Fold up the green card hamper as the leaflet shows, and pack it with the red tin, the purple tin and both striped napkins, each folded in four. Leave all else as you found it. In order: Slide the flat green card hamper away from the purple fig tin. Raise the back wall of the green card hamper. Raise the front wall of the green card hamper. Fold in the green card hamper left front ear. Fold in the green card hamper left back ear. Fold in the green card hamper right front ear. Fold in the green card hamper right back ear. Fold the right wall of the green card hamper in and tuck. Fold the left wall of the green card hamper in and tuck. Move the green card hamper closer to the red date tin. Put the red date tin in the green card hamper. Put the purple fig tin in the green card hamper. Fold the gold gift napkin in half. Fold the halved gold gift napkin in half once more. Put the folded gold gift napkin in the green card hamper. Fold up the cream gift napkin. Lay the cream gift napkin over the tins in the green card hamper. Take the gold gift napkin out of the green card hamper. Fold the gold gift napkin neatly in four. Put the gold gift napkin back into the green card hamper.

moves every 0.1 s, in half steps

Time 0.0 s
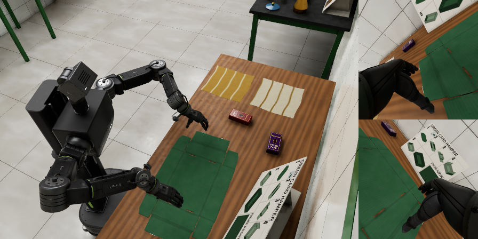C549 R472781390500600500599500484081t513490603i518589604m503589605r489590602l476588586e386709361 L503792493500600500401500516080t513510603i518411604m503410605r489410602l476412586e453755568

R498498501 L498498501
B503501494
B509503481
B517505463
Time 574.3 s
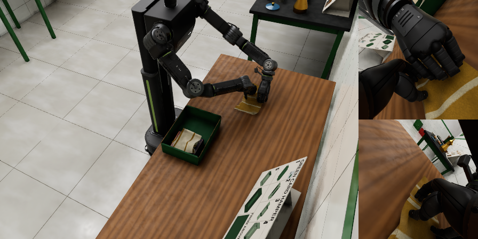C549 R581813570508600497546499589029t512517605i518559605m503558605r489559602l477560592e500756528 L599813561505600494545503589030t512484604i518442605m503442605r490442602l477442592e562751636

Rt501505500i500495500m500495500r500495500l500495500 Lt501495500i500505500r500504500l500505500
Rt501506500i500495500m500495500r500495500l500495500 Li500505500m500505500r500504500l500505500
Ri500495500m500495500r500495500l500495500 Lt501495500i500505500m500505500r500504500l500505500
Rt501506500i500495500m500495500r500495500l500495500 Lt501494500i500505500m500505500r500504500l500505500
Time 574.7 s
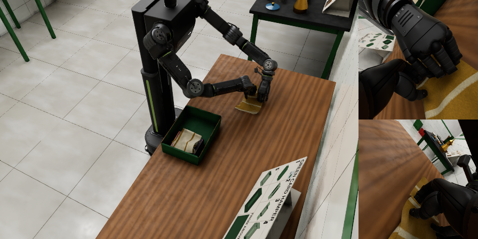C549 R581813570508600497546499589020t512520605i518553605m503552605r489552602l477554592e500756528 L599813561505600494545503589022t512482605i518448605m503447605r490447602l477448592e562751636

Rt501507500i500494500m500495500r500495500l500495500 Li500505500m500505500r500504500l500505500
Rt501507500i500494500m500494500r500495500l500495500 Lt500494500i500505500m500505500r500504500l500505500
Rt501508500i500494500m500494500r500495500l500494500 Lt500493500i500505500m500506500r500504500l500505500
Rt501507499i500493499m500494499r500495500l500494500 Lt500493500i500505500m500506500r500504500l500505500
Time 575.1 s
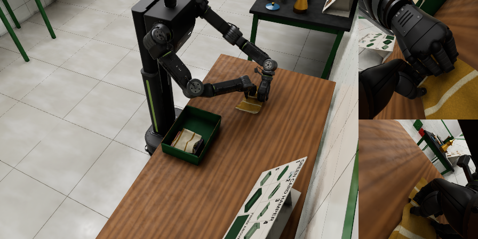C549 R581812570509600497546498589011t512524606i518547606m503547606r489546602l476547592e500756528 L599812561505600494545503589011t512476605i518454606m503452606r489452602l477454592e562751636

Rt501504499i500493499m501493499r500495500l500494500 Lt501493500i500506500m500506500r500504500l500505500
Ri500494499m501494500r500494500l501494500 Lt500493499i500506499m500507499r500504500l500505500
Ri500495499m500494500r500494500 Lt500493499i500506498m500507499r500504500
Rt501507498i500499499m500499499 Lt500493499m500506499r500505500
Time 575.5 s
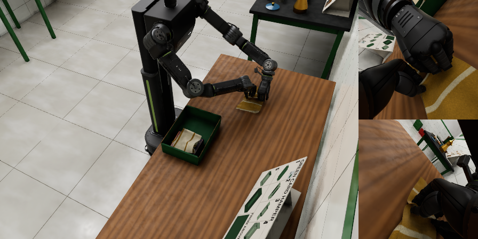C549 R581813570509600497546498589004t511524605i518540605m503541606r489540603l477540592e500756528 L599812561505600494546503589002t513473605i518458605m503458606r489457602l476460592e562751636

Rt502512497i499497499m500498498 Lt500493498i500503499m501502499r500506500
Rt502517496i499495498m501497498 Lt501488497i499506498m501503498
Lt501486495i499508497m501504497
Rm500497499 Lt501486496
hold
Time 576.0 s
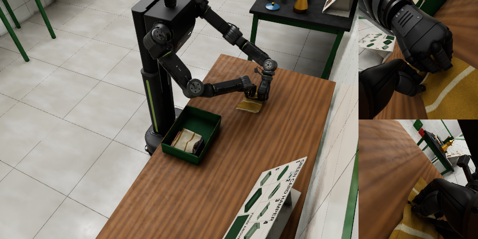C549 R581813570509600497546498589001t511527605i517540605m503541605r489540603l477540592e500756528 L599812561505600494545503589001t513471605i518457606m503458605r489462602l477460592e562751636

hold
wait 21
R499496503 L497496499
R500484504 L497484497
R500470506t503514496 L497470497
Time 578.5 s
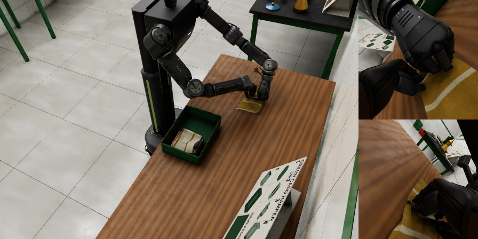C549 R582812570508600497546498589001t511528605i517541605m503541606r489540603l477540592e500755528 L599812561505600494545503589000t513470605i519458606m504458605r489462602l477460592e562751636

R500458506m501496498 L495458498502500499500
R498450505i500493497 L496450500
R497448503 L496448500
R499448503 L498448501e518482512
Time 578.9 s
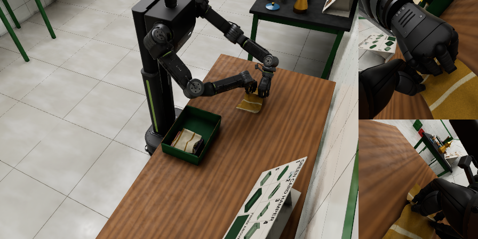C549 R582804571509600497546498589000t512528605i519541605m504541606r489539603l477540592e500754526 L599804560505600495545502589000t513470605i519458606m504458605r489462602l477460592e563750639

R499450503t502514496 L498448501e521476516
R498450501 L496448501
R496448501 L496448501
R494448502 L494448502
